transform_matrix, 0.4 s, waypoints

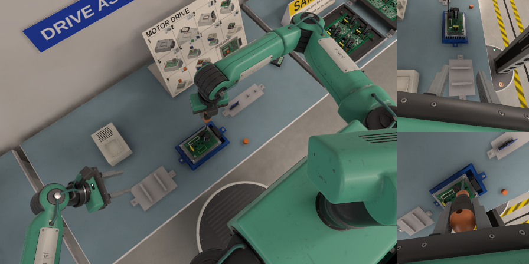R 449 -34 209, 1 0 -100, -38 -93 0, 32. L 426 312 223, -13 -72 -68, -98 18 -1, 48. Base. Camera 174 228 1064, 27 -22 -94, -62 -79 1
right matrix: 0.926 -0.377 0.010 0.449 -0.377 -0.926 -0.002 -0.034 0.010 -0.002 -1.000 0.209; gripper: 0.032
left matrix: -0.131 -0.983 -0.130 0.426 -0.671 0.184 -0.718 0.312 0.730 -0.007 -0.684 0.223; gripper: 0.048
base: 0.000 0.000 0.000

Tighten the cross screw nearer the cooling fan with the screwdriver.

right matrix: 0.943 -0.334 0.009 0.450 -0.334 -0.943 -0.002 -0.034 0.009 -0.001 -1.000 0.207; gripper: 0.012
left matrix: -0.127 -0.984 -0.126 0.427 -0.678 0.179 -0.713 0.312 0.724 -0.005 -0.690 0.223
